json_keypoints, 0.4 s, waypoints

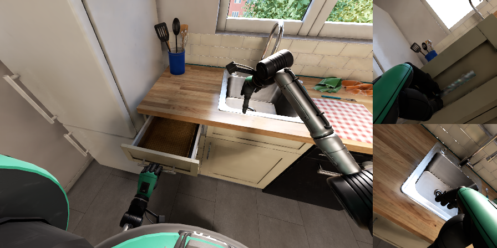R 590 -92 323, 0 0 -100, 100 0 0, 96, tips 15 -12 123, 21 106 124, 4 106 125, -13 107 122, -28 104 102. L 344 222 33, 81 0 -58, -58 1 -81, 3, tips 16 -42 124, 21 -60 126, 4 -61 125, -12 -62 121, -27 -57 109. Base. Head 14 46. Camera 88 20 678, 66 17 -73, 25 -97 0
{"right": {"points": [590.8, -92.2, 442.5, 532.3, -92.2, 322.8, 648.3, -92.2, 322.3], "thumb": [14.9, -12.0, 123.1], "index": [21.1, 105.6, 124.2], "middle": [3.9, 106.3, 125.3], "ring": [-12.6, 106.7, 121.6], "little": [-28.2, 104.4, 102.2]}, "left": {"points": [246.2, 222.0, 102.6, 336.8, 222.2, 23.1, 350.5, 222.0, 42.1], "thumb": [15.8, -42.0, 123.7], "index": [21.1, -59.8, 125.6], "middle": [3.8, -61.1, 124.6], "ring": [-12.5, -62.2, 121.5], "little": [-26.8, -57.2, 108.9]}, "base": [0.0, 0.0, 0.000], "head": [0.251, 0.799]}

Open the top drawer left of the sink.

{"right": {"points": [589.6, -92.0, 443.2, 531.3, -92.1, 323.3, 647.3, -92.1, 323.0]}, "left": {"points": [211.2, 222.4, 104.8, 303.2, 222.3, 27.2, 314.8, 222.2, 43.5], "thumb": [19.6, -72.0, 107.6], "index": [20.0, -41.8, 118.4], "middle": [4.1, -54.5, 122.1], "ring": [-12.0, -58.3, 120.0], "little": [-26.8, -57.0, 108.8]}, "base": [-0.2, 0.0, 0.000]}
